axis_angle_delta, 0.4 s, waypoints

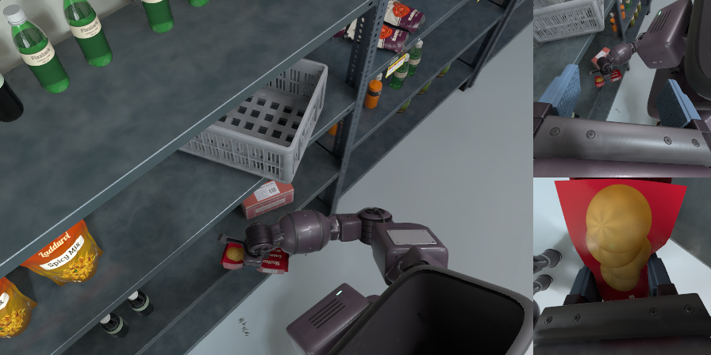R 683 -104 90, 14 14 -98, 68 -73 0, 49. L 352 181 706, 37 -86 -36, -91 -26 -31, 94. Camera 266 185 1415, 39 -35 -86, -69 -72 -2

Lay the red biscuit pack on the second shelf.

right position: 9.6 -0.8 -0.9; rotation: -0.01 -0.02 -1.00 15.1; gripper: 4.2
left position: 0.0 0.0 0.0
